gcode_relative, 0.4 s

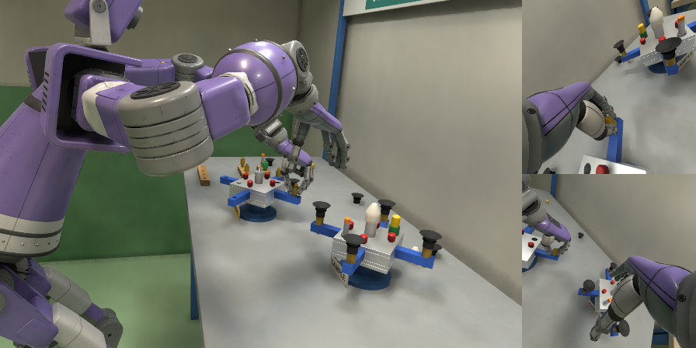R 433 -369 251, 0 0 -100, 100 0 0, 96, tips 15 -12 123, 21 106 124, 4 106 125, -13 107 122. L 558 -167 110, 3 3 -100, -82 58 -1, 9, tips 15 -35 124, 24 -58 126, 6 -60 125, -10 -43 56. Base. Camera -81 -939 468, 53 79 -31, 84 -54 6

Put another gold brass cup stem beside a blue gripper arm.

T2 G91 G1 X-0.6 Y0.8 Z-6.8 A0.0 B0.0 C0.0 S0.0
